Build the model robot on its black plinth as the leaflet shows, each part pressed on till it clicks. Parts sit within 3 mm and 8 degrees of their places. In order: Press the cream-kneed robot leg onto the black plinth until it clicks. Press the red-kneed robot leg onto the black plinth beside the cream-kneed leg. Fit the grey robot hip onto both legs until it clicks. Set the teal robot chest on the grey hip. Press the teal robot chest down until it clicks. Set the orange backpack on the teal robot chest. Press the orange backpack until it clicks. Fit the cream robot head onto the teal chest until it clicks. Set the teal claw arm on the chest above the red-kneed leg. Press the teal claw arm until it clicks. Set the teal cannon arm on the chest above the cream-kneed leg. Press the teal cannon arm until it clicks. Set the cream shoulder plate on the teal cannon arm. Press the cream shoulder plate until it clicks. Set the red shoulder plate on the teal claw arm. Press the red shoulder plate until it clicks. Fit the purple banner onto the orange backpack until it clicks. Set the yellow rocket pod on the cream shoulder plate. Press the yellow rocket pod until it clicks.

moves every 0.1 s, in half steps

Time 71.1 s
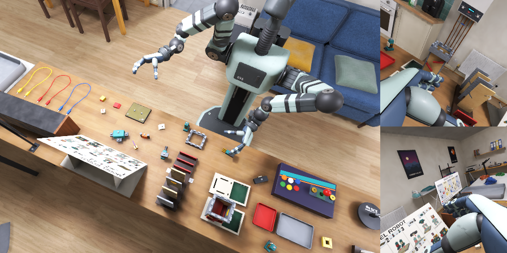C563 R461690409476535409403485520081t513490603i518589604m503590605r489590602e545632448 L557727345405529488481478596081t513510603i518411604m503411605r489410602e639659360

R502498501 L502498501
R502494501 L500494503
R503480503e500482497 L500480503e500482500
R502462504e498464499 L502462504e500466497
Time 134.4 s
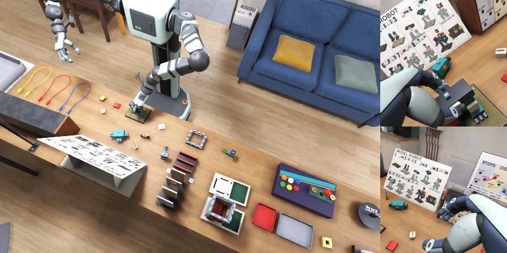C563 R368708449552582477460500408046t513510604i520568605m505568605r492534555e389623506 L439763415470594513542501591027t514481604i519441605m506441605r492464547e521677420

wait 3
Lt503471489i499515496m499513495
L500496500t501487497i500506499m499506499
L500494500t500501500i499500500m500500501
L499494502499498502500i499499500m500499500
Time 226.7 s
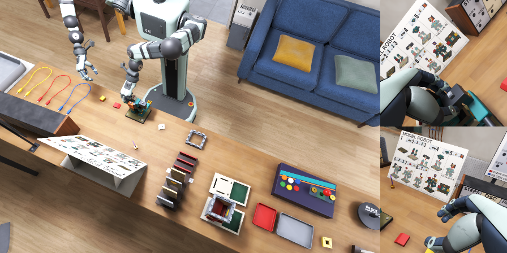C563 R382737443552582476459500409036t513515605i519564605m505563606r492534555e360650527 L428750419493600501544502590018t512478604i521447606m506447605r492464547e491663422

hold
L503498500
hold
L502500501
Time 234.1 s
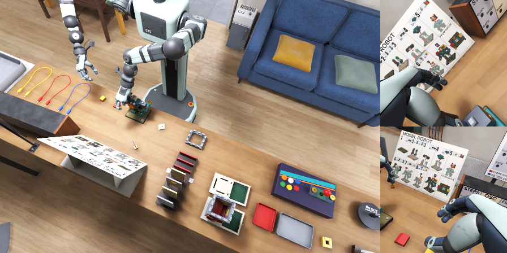C563 R382737443552582476459500409036t513515605i519564605m505563606r492534555e360650527 L424747409494600506543498590066t512501604i520423606m505422605r491466556e494663421

L506496505t503495501
L503484505
L502478504
L503484503t499501500
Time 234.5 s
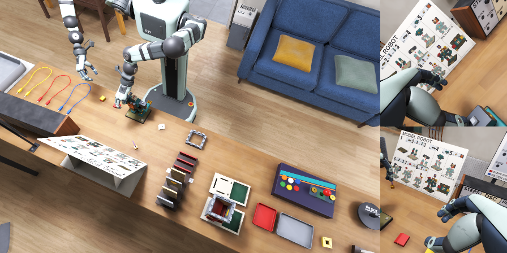C563 R381737443552582477459500409036t513515605i519564605m505563606r492534555e360649527 L425745410494600504544499590062t515496605i520423606m505422605r491466556e494661422

L504492501t498502500
hold
Lt499502500
L503496500
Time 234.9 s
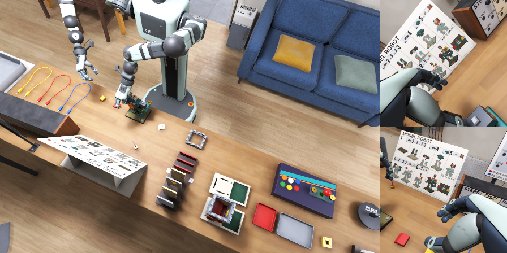C563 R382737443552582476459500409036t513515605i519564605m505563606r492534555e360649527 L425744410494600503544500590064t513499605i520423606m505422605r491466556e494660422

L508482499500496500500
L521468497502492501500
L553474488502484504500
L583486474502474507500e563494483
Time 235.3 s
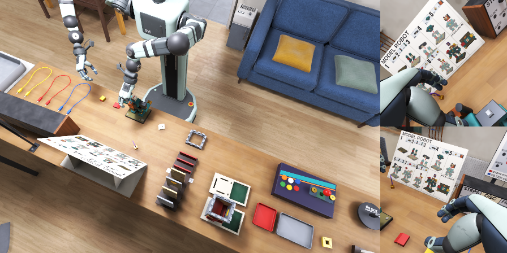C563 R381737443552582476459500409036t513515605i519564605m505563606r492534555e360649527 L432739408492600504535500594065t513499605i520423606m505422605r491466556e499656422

L598496469502470507500e572502481
L600500470502470507500
L599502472502470507500
L596506472500468506500
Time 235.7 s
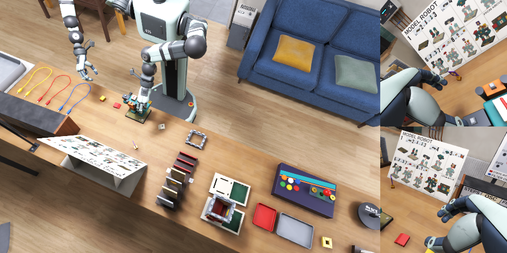C563 R382737443552582477459500409036t513515605i519564605m505563606r492534555e360649527 L453739400485599502512499599065t513499605i520423606m505422605r491466556e516656419

L592518474499470507500
L588534475499472507500e563530488
L576556479500476506500
L563572483500480503500
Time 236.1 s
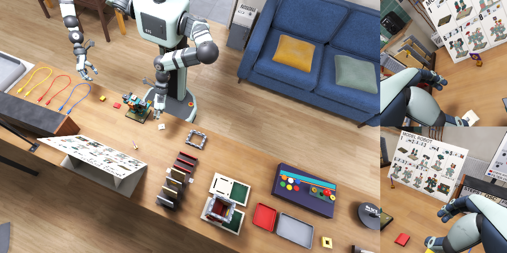C563 R382737443552582476459500409036t513515605i519564605m505563606r492534555e360650527 L471749395480598499493500600065t513499605i520423606m505422605r491466556e529662417

L546584487500486503500
L531590492500490503500
L522580496499492502500
L518562497e501548490
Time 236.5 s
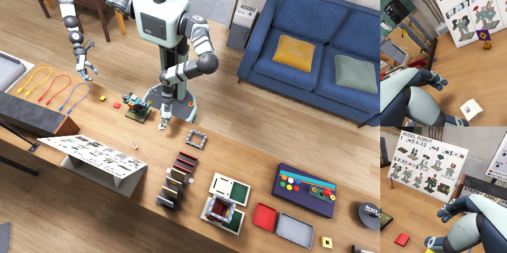C563 R382737443552582476459500409036t513515605i519564605m505563606r492534555e360650527 L477767393479598497485500599065t513499605i520423606m505422605r491466556e530673414

L514544499499496502500e505538494
L510530501
L504516501
hold
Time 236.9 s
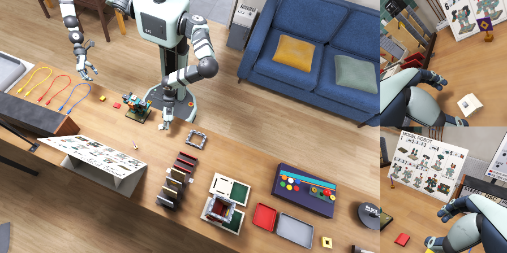C563 R382737443552582476459500409036t513515605i519564605m505563606r492534555e360649527 L478773392479598496484500599065t513499605i520423606m505422605r491466556e531679413

L502500501
hold
L502500501m500502500
L499510502t500497500i500504500m500505500
L496524502
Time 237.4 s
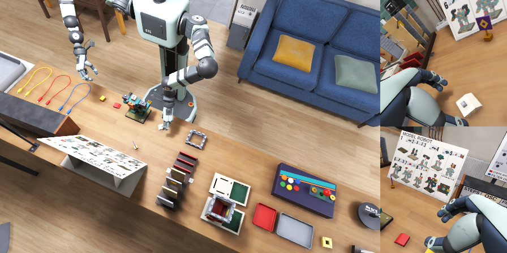C563 R382737443552582476459500409036t513515605i519564605m505563606r492534555e360649527 L478774392478598496483500599061t513498605i520425606m505425605r491466556e531680413

L494534500t500497500
L493538502t500499500i500499500m500501500
L493534502t500494500i500502500m500504500r500500499
L496526502t500501500i500500499m500499500r500501500
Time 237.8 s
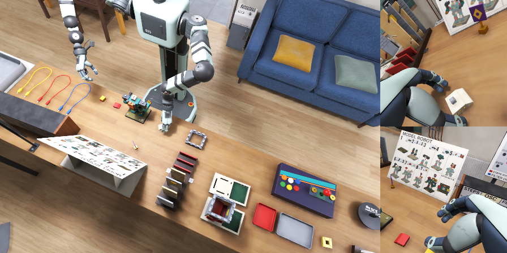C563 R382737443552582477459500409036t513515605i519564605m505563606r492534555e360649527 L476782392479598497484500599054t513494605i520427606m505429605r491466555e527685412

L497518500t499500500m499500500
L499512502t499500500m500498500
L502506501
L502502501i500500501
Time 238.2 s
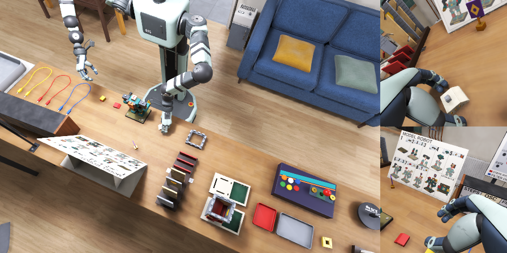C563 R382737443552582476459500409036t513515605i519564605m505563606r492534555e360649527 L476785392479598496483500599056t512495605i520426605m505427605r491467556e526687412

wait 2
Lt500500499i500502500m500502501
Lt500497499i500504499m500505500
Lt500496500i500504500
Lt500495500i500505500m500505500
L502500501t500495500i500505500m500505500
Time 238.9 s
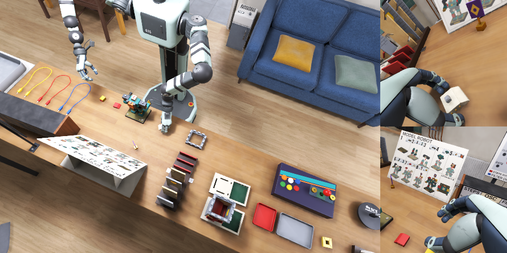C563 R382737443552582477459500409036t513515605i519564605m505563606r492534555e360649527 L476785392479598496484500599046t512490604i520432605m505431605r491467556e526687412

Lt500495500i500505500m500505500
Lt500496500i500505500m500505500
Lt500496500i500505500m500505500
Lt500496500i500505500m500505500
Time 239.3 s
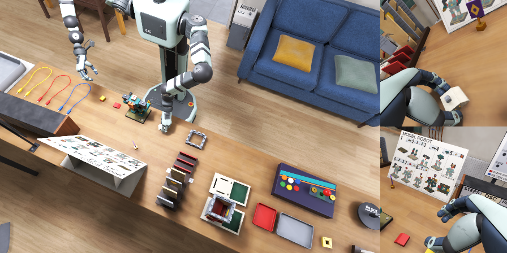C563 R382737443552582476459500409036t513515605i519564605m505563606r492534555e360649527 L476785392479598496484500599035t513485604i520438605m505437605r491467556e526687412

Lt500496500i500505500m500505500
Lt500496500i500505500m500505500
Lt500496500i500503500m500505500
Lt500501500i500499500m500505500
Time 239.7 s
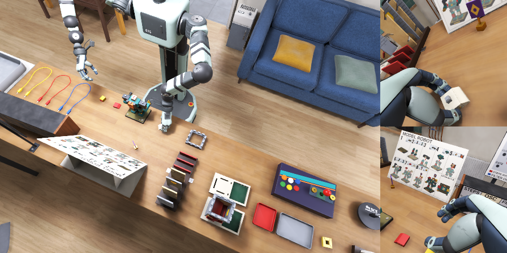C563 R382737443552582476459500409036t513515605i519564605m505563606r492534555e360649527 L476785392479598496484500599030t512483605i520441606m506441605r491467556e526687412

Lt501491498i499505499m500503499r500500499
Lt502481495i499510497m499507497r501500497
Lt502473491i498513496m499510495
L502496501t502475492m499511496r500500497
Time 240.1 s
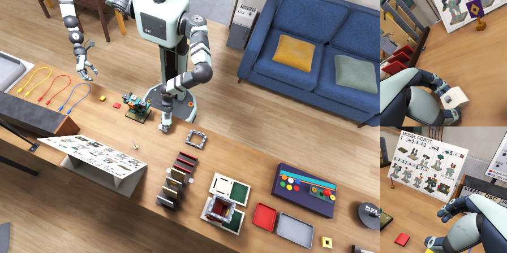C563 R382737443552582476459500409036t513515605i519564605m505563606r492534555e360649527 L476785392479598496484500599027t513481604i520442605m505442605r492467553e526687412

L502476501t502475492i498513496r500500498
L499450502m500511496r500500498
L495424503500502500500r500500498e512454505
L491404508500504500500e512442508
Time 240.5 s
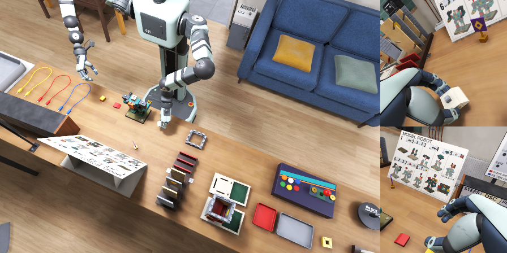C563 R382737443552582476459500409036t513515605i519564605m505563606r492534555e360650527 L475772392478598497485500599027t512481604i519442605m505442605r492467550e528681412

L485396511500506500500r500500498e506436511
L481396513500506500500e501432514
L475400513500508500500e496434517
L466404518501512498500r500499499e491438519
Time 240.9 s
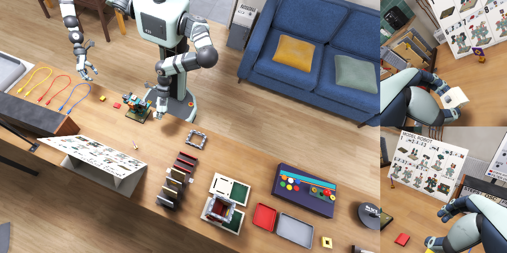C563 R382737443552582477459500409036t513515605i519564605m505563606r492534555e360649527 L470750395478598498490500600027t512481604i519442605m506442605r492466549e529666415

L452416528501516498500e475432523
L439428537500522500500e463438524
L425450544500526500500
L416472549500530500500r500499499
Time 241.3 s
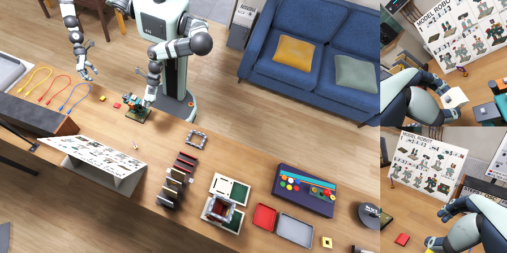C563 R382737443552582476459500409036t513515605i519564605m505563606r492534555e360650527 L455737403479598502508500600027t512481604i519442605m506442605r492465548e521654420

L411488550500532500500
L411496550502532501500
L411500550502532501500
L414502550499530502500e441514504
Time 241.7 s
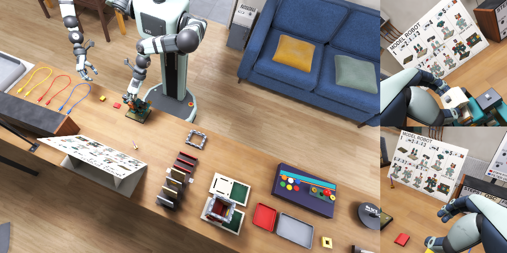C563 R382737443552582476459500409036t513515605i519564605m505563606r492534555e360650527 L435736414480598507532500595027t512481604i519442605m506442605r492465547e508652422

L432510542499524502500
L453518530502518501500
L478526516
L496528505
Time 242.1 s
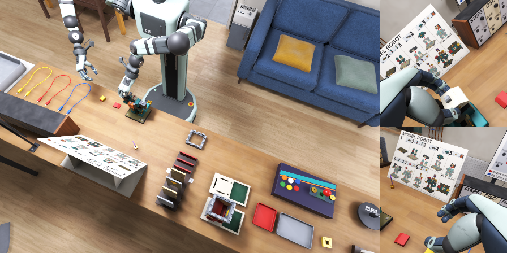C563 R381737443552582476459500409036t513515605i519564605m505563606r492534555e360649527 L426741420481598510542499591027t512481604i519442605m506442605r492465547e499656422

L503518500499500502500
hold
hold
hold
hold
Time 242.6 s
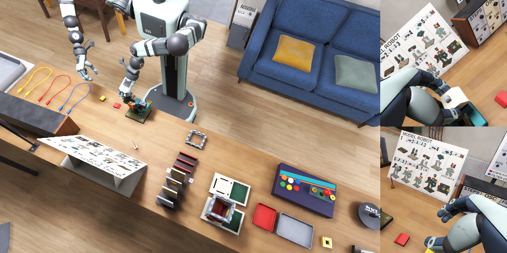C563 R382737443552582476459500409036t513515605i519564605m505563606r492534555e360650527 L426743420481598509542500591027t512481604i519442605m506442605r492465547e498658422

hold
L504502501500500503500
L506506502499500504500
L504510501499500504500
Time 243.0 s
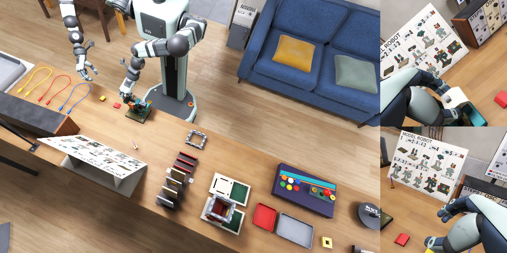C563 R382737443552582476459500409036t513515605i519564605m505563606r492534555e360650527 L426744420479597509542501591027t512481604i519442605m506442605r492465547e499658421

L503510500
L504510501
L503508503
L503508503
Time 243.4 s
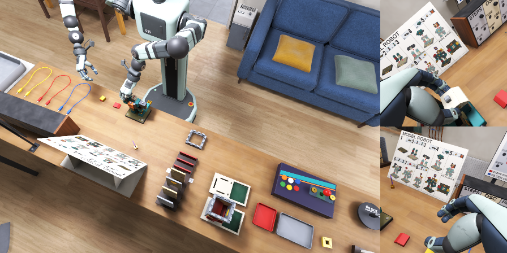C563 R382737443552582476459500409036t513515605i519564605m505563606r492534555e360650527 L426746420478597509542501591027t512481604i519442605m506442605r492465547e498660421

L502508501
hold
L504504501
hold
hold
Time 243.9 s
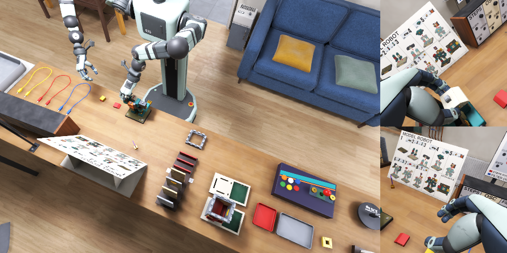C563 R382737443552582476459500409036t513515605i519564605m505563606r492534555e360650527 L426746420478597509542502591026t512481604i519442605m506442604r492465547e498660421

L503498500500500500500
hold
hold
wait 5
Lt501476493i500512497r500499499
